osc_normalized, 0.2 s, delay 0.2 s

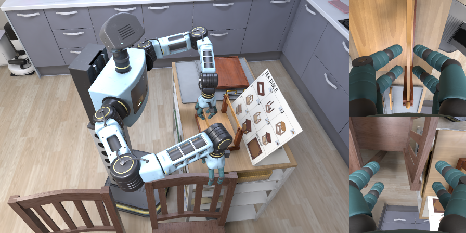R 496 -281 221, 0 0 -100, -40 92 0, 79, tips 19 -48 131, 19 47 131, -19 48 131, -19 -48 132. L 422 58 158, 1 1 -100, -92 -39 -1, 15, tips 19 16 131, 19 -16 131, -19 -16 131, -19 16 131. Base. Camera 475 -772 1076, -16 64 -75, 97 24 0

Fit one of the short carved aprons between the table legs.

[0.000, 0.000, 0.000, 0.000, 0.000, 0.000, -0.43, 0.000, 0.000, 0.000, 0.000, 0.000, 0.000, 0.000, 0.000, 0.000, 0.000, 0.000, 0.000, -0.004, 0.267, 0.150, 0.000, 0.000, -0.007, 0.67, 0.000, 0.000, 0.000, 0.000, 0.000, 0.000, 0.000, 0.000, 0.000, 0.000, 0.000, 0.000, 0.000, 0.000, 0.000]
